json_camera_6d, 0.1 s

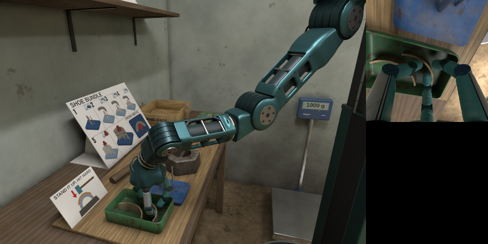R -85 237 672, 7 91 41, 85 16 -51, 22, tips 0 -19 152, 17 10 152, -17 10 153. Base. Camera 501, -2 -94 -35
{"arm": {"position": [-0.085, 0.237, 0.672], "rotation": [0.528, -0.387, 0.756, 0.846, 0.164, -0.507], "gripper": 0.022, "thumb": [0.000, -0.019, 0.152], "index": [0.017, 0.010, 0.152], "middle": [-0.017, 0.010, 0.153]}, "base": [0.000, 0.000, 0.000]}

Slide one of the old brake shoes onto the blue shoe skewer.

{"arm": {"position": [-0.084, 0.213, 0.663], "rotation": [0.528, -0.388, 0.756, 0.846, 0.163, -0.507], "gripper": 0.022, "thumb": [0.000, -0.019, 0.153], "index": [0.017, 0.010, 0.153], "middle": [-0.017, 0.010, 0.153]}, "base": [0.000, 0.000, 0.001]}
